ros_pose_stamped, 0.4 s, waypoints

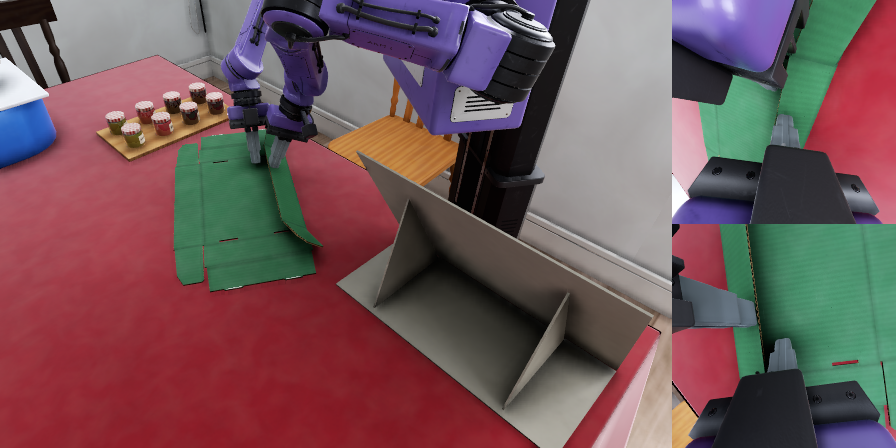R 427 -139 20, -2 46 -89, 99 10 2, 0. L 384 -89 40, 39 3 -92, -92 -9 -39, 0. Base. Camera 409 842 649, -13 -74 -66, -98 18 0
right_pose: {position: {x: 0.4269, y: -0.1391, z: 0.0199}, orientation: {x: -0.651, y: -0.722, z: -0.166, w: 0.166}}
right_gripper: {position: 0.0000}
left_pose: {position: {x: 0.3836, y: -0.0894, z: 0.0397}, orientation: {x: -0.724, y: 0.660, z: -0.137, w: 0.146}}
left_gripper: {position: 0.0000}
base: {forward: 0.0000, left: 0.0000, turn_left: 0.000}

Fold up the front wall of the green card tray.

right_pose: {position: {x: 0.4256, y: -0.1396, z: 0.0128}, orientation: {x: -0.652, y: -0.722, z: -0.158, w: 0.173}}
left_pose: {position: {x: 0.3933, y: -0.0878, z: 0.0300}, orientation: {x: -0.726, y: 0.657, z: -0.134, w: 0.149}}
